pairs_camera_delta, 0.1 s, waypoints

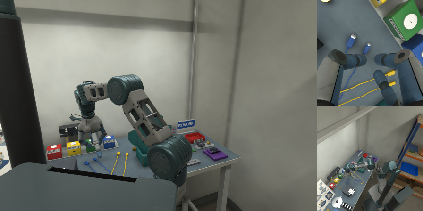R -326 193 935, 1 90 44, 87 -22 44, 25, tips 0 -22 157, 24 0 158, 0 22 158, -126 0 136. Base. Camera 543, 0 -96 -27

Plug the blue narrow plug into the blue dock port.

position x=+2 y=+24 z=+4 rotation rx=-5.2 ry=-10.1 rz=-1.3 grip=-1 thumb thumb_x=+0 thumb_y=+0 thumb_z=+1 index index_x=+0 index_y=+0 index_z=+0 middle middle_x=+0 middle_y=+1 middle_z=+0 ring ring_x=+0 ring_y=+0 ring_z=+0
